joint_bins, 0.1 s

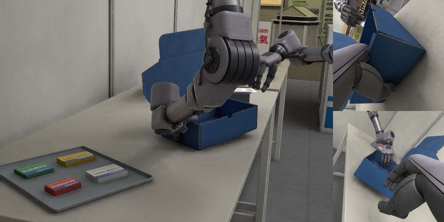R joints 4 28 73 -98 100 70, 352 -246 957, -7 34 -94, -19 92 35, 30, tips 15 25 124, 23 70 126, 5 70 125, -13 69 122, -33 70 109. L joints -30 6 89 -102 42 43, 286 123 842, 53 -7 -85, -18 96 -20, 4, tips 15 -38 123, 21 -56 124, 5 -58 124, -12 -60 121, -31 -61 109. Torso joints 616. Base. Camera -808 824 1242, 83 -50 -24, -51 -86 3

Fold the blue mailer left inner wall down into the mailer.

128 128 128 128 128 128 80 128 128 128 128 128 128 128 128 128 128 128 128 128 128 128 128 128 128 128 128 128 0 128 128 128 128 128 128 128 128 128 128 128 128 128 128 128 128 128 128 129
